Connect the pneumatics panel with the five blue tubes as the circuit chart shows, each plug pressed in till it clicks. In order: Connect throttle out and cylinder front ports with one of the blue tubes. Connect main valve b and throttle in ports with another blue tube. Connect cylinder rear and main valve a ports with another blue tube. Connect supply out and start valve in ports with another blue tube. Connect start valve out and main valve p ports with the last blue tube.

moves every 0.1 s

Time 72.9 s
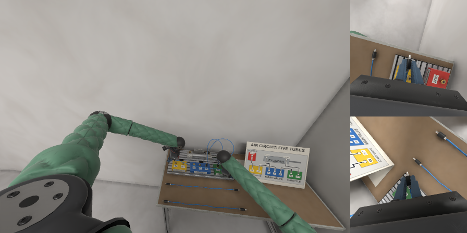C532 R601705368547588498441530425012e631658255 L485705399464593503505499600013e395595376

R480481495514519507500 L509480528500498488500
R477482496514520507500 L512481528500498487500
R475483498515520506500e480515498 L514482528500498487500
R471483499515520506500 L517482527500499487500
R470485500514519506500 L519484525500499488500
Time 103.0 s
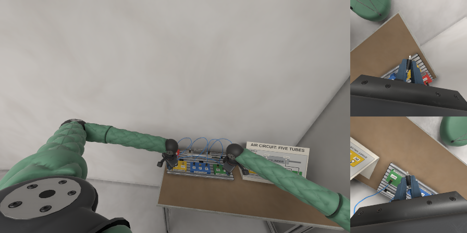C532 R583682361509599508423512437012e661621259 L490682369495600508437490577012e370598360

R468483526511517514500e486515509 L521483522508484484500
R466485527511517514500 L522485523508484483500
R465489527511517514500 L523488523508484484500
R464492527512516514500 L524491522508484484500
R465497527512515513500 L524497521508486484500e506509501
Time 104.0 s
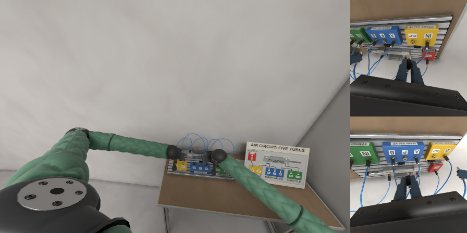C532 R552689390483579559402494480012e640648259 L511689394531579553410507542012e372609357

R496542515520501499500e480531482 L508542514520499497500
R497538515517500498500e477527488 L508539512517500498500
R497531513512500498500 L507531511512500499500
R498523511507500498500 L505523510507500500500
R500514508 L504515507
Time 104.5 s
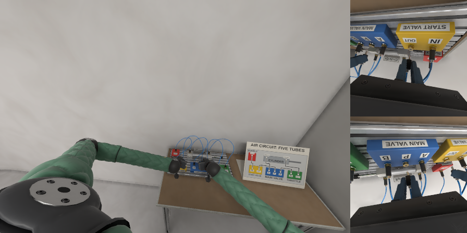C532 R550705397485565575402500480012e630661252 L514706401533565569409500543012e379625354

R499507504 L503507504e509504504
R500502501 L502502501
hold
hold
hold
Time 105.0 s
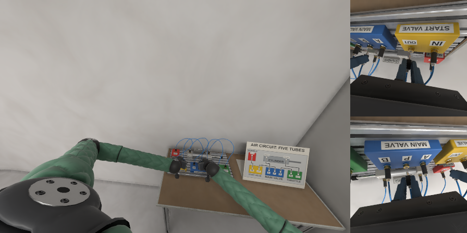C532 R550708399485564575402500480012e629662253 L515708402533564569410500543012e381625354

hold
hold
hold
hold
R500502499 L501502499
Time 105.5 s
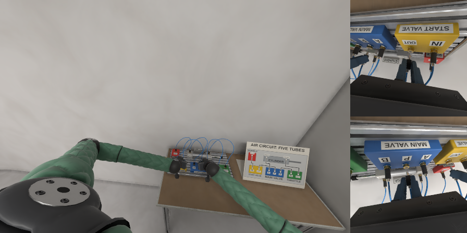C532 R550708399485564575402500480012e629662253 L515708402532565569410500543012e381625354

R500506499 L501505499
R500507499 L500506499
R500505499 L500505499
R500504499 L500504498
R500503499 L500503498
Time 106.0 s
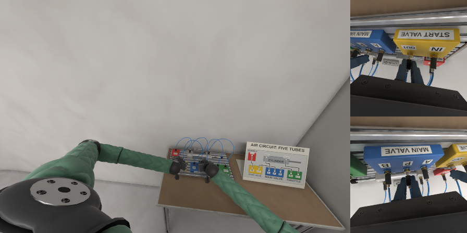C532 R550712399485564575402500480012e627663253 L515712402533564569410500543012e381627354

R500502499
L500501499500500500500
hold
hold
R500504499 L500503499
R500507499 L500506499
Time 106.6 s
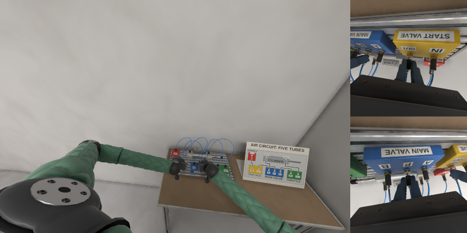C532 R550712400485564575402500480012e627664253 L515712403533564569410500543012e382628354

R500507499 L500507499
R500508499 L500508499
R500509499 L500509499
R500509499
hold
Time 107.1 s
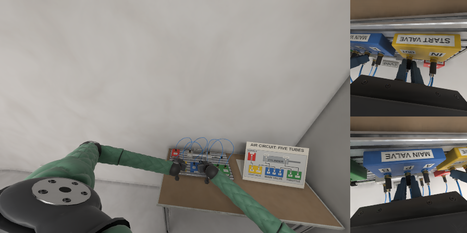C532 R550714400485563576402500480012e626665253 L516714404533563570410500543012e382629354

R500504499499500500500 L500504499
R500501499 L500501499
R500498499 L500497499
R500497499
hold
hold
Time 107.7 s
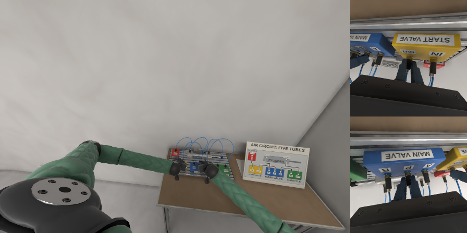C532 R550714399485565575402500480012e627664252 L515714402533565569410500543012e382629353

R500498499501500500512 L500498499501500500512
R500499499 L500499499
hold
hold
hold
hold
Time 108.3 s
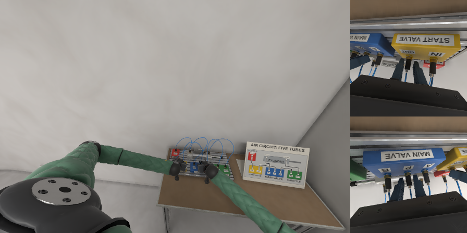C532 R550714399485564575402500480024e626664252 L515714402533564569410500543024e382629353

hold
R501495495e504495504 L499495495
R502491490e507495500 L497491490e499495503
R504485483 L493485484
R504480476 L490480479
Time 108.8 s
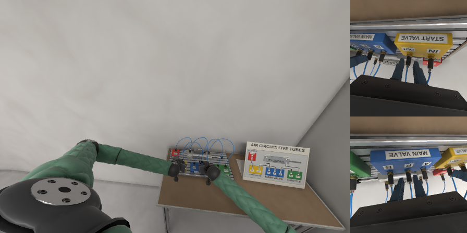C532 R551711395485564575402500480024e630663249 L514711399533564569410500543024e380626353

R505475470 L487475473
R506472467 L486472469
R506471466 L486471469e484485497
R506472467 L486472470
R506475471e518490487 L488475473
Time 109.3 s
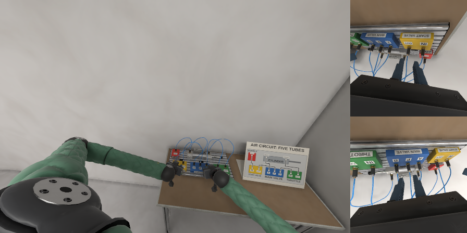C532 R554697379485564575402500480024e640661238 L506697384533564569410500543024e370619350

R505478475 L489478476
R504484482 L493484483
R502489488 L495489489
R501495494 L498494494
R501498498
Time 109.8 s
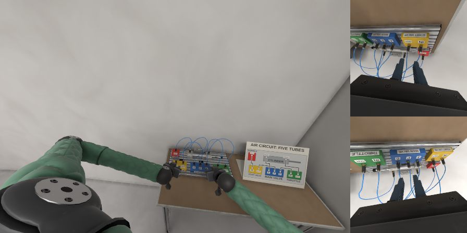C532 R556689371485564575402500480024e645658233 L502689376533564569410500543024e365616349

hold
hold
hold
hold
hold
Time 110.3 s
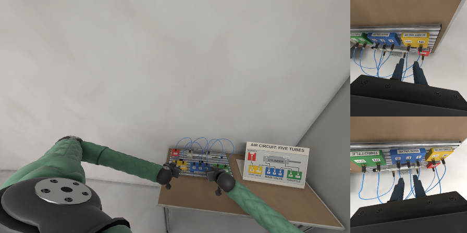C532 R556689371485564575402500480024e645658232 L503689376533564569410500543024e365616348

hold
hold
hold
hold
hold
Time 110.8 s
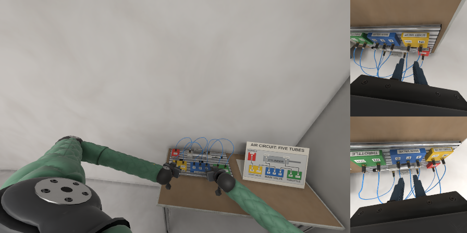C532 R556689371485564575402500480024e645658232 L503689376533564569410500543024e365616348

done
